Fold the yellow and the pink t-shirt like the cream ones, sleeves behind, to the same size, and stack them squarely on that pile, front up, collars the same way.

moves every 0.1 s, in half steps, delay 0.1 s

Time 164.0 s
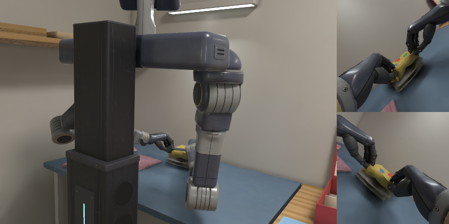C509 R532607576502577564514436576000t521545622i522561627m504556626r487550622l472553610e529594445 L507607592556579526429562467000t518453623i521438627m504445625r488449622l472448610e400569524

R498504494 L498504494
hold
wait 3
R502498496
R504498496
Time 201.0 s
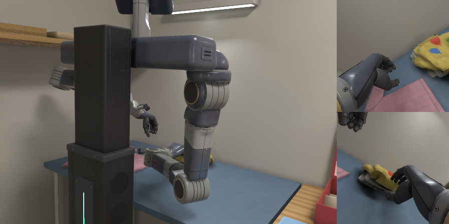C509 R519610575539571559543430556040t515519624i521574625m504574625r487575622l472577609e523594458 L482589613519597511441520422030t515475624i521430625m504431625r488430622l472428609e387520560

hold
R502498500
Rt500503500i500498500m500498500r500497500l500498500
Rt500506499m500499500
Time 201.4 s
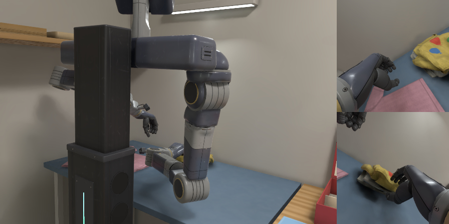C509 R519610576539571559543429556040t515519624i521574625m504574625r487575622l472576609e523594459 L482589613519597511441520422030t515475624i521430625m504431625r488430622l472428609e387520560

Rt500502500m500498500r500498500
Rt500506499i500497500
Rt500501500m500498500r500498500l500497500
Rt500504500m500499500
Rt501512498i500493499m500497500r500498500
Rt500501500i500499500m500500501
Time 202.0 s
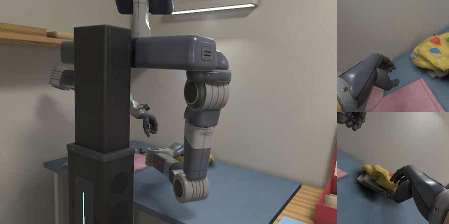C509 R519610576539571559543429556030t515526624i521570625m504571625r487571621l472572609e523594459 L482589613519597511441520422030t515475624i521430625m504431625r488430622l472428609e387520560

Rt500507499i500495499m500497500r500494500l500495500
Rt499495501i500501500m500501500r500495500
Rt500504499i500497499m500498499r500495500l500495500
Rt501510497i500495499m500497499
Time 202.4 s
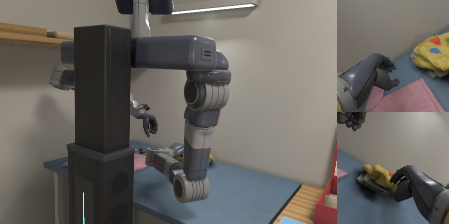C509 R519610576539571559543429556023t515530623i521566624m504570625r487565621l472567609e523594459 L482589613519597511441520422030t515475624i521430625m504431625r488430622l472428609e387520560

Rt502517495i500491498m500495499
Rt503524490i500487496m500493498r500499500
Rt502521491i499488496m500492498r500498500l500498500
Rt502518492i499488496m500493498r500497500l500497500
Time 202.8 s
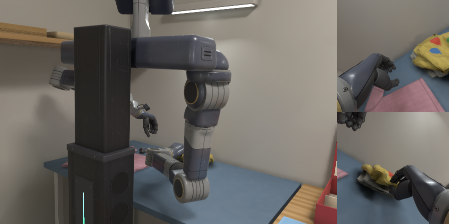C509 R519610576539571559543429556002t517545619i521560623m504564623r487564621l472566609e523594459 L482589613519597511441520422030t515475624i521430625m504431625r488430622l472428609e387520560

Ri499486495r500497500l500497500
Rt502517492i500484495m500494499r500497500l501496500
Rt503518491i500483494m500493498r500497500
Ri499482494r500497500l500497500
Rt502519490i498481493m501493498r500497500l500497500
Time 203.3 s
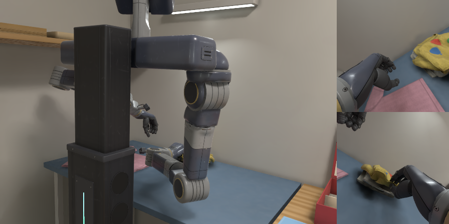C509 R519610576539571559543429556000t517548619i522560625m504560624r487559622l473561609e523594459 L482589613519597511441520422030t515475624i521430625m504431625r488430622l472428609e387520560

Rr500497500
Rt503520489i499480492m501493497l500498500
Rt503521489m500493497r500498500l500498500
hold
Rm500492497
Ri500479492r500499500l500499500
Rt504521488
Rt504522488r500498500
Rm501492497l500499500
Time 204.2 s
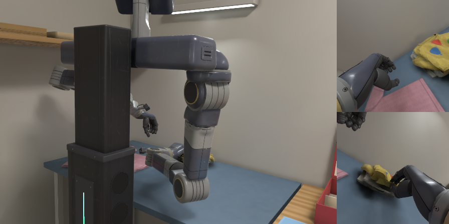C509 R519610576539571559543429556000t516548620i520560626m504559624r487555622l472556609e523594459 L482589613519597511441520422030t515475624i521430625m504431625r488430622l472428609e387520560

Ri500478491
Rm501491496
Rt503523487m500491496r500499500
R502498500i494480492l500499500 B498500500
R506498504r500499500 B496500500
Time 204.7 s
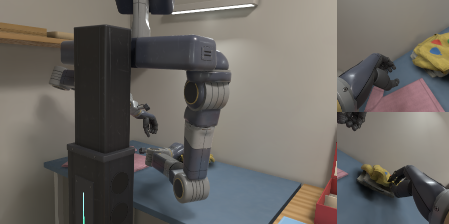C509 R519610576539571559543429556000t517549620i527558625m504557624r487554622l472556609e522594459 L482589613519597511441520422030t515475624i521430625m504431625r488430622l472428609e386520560

R506498504 B495500500
R506498506i494480491r500499500 B494500500
R510500508t503523487l500499500 B493501500
R512500510m501492497 B491501500
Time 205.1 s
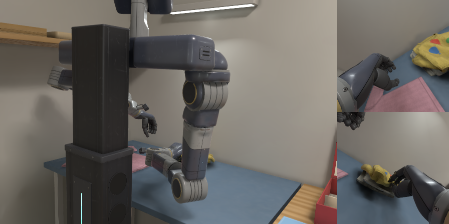C509 R519610576539571559543429556000t515549620i523558626m503557624r487553622l472555609e520594458 L480589611519597511441520422030t515475624i521430625m504431625r488430622l472428609e385520558

R512498512i498478491 B490500500
R514498514 B489500500
R516498514 B489501500
R518498516r500499500 B488501500
